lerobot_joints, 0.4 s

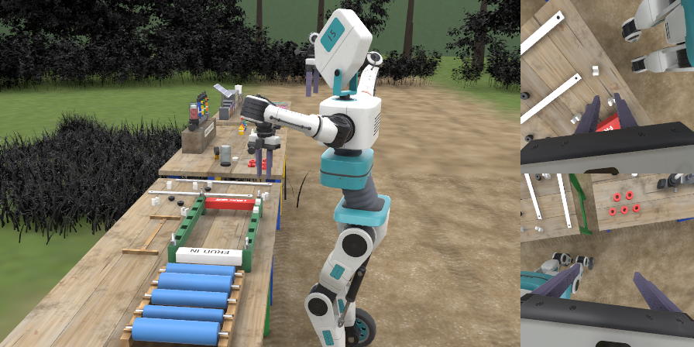R joints 8 130 19 96 -45 108 -162, 310 -403 427, 0 0 -100, 0 -100 0, 128. L joints 111 35 -108 120 103 -77 -20, 366 120 140, 0 1 -100, -98 19 0, 34. Torso joints 368. Base. Camera -284 1879 721, 34 -89 -29, -93 -36 1
{"right_j1.pos": 8.5, "right_j2.pos": 130.2, "right_j3.pos": 18.9, "right_j4.pos": 96.0, "right_j5.pos": -44.8, "right_j6.pos": 108.4, "right_j7.pos": -162.5, "right_grip.pos": 100, "left_j1.pos": 111.1, "left_j2.pos": 35.0, "left_j3.pos": -108.0, "left_j4.pos": 119.7, "left_j5.pos": 102.6, "left_j6.pos": -77.5, "left_j7.pos": -20.4, "left_grip.pos": 27, "t1.pos": 367.9, "forward.pos": 0.0, "left.pos": 0.0, "turn_left.pos": 0.0}

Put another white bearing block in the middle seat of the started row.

{"right_j1.pos": 8.4, "right_j2.pos": 130.2, "right_j3.pos": 18.9, "right_j4.pos": 95.8, "right_j5.pos": -44.6, "right_j6.pos": 108.5, "right_j7.pos": -162.5, "right_grip.pos": 100, "left_j1.pos": 104.5, "left_j2.pos": 22.4, "left_j3.pos": -109.7, "left_j4.pos": 110.7, "left_j5.pos": 98.2, "left_j6.pos": -72.3, "left_j7.pos": -22.7, "left_grip.pos": 27, "t1.pos": 367.1, "forward.pos": 0.0, "left.pos": 0.0, "turn_left.pos": 0.0}
